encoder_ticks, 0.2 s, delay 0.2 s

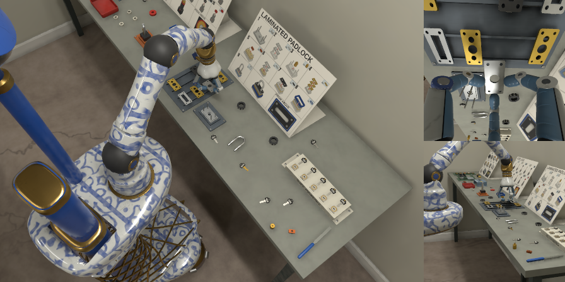R joints -3 40 8 92 -17 53 64, 553 38 57, -4 -16 -99, 73 -68 8, 33, tips 0 -26 132, 22 13 133, -19 11 132. Torso joints 540. Base. Camera -172 -545 1285, 38 31 -87, 62 -78 0
2012,2507,2139,3095,1850,2651,2778,33,0,-26,132,22,13,133,-19,11,132,540,0,0,2048

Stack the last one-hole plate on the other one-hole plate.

2170,2354,2175,3316,1937,2547,2632,19,0,-24,131,19,9,131,-19,11,132,540,0,0,2048
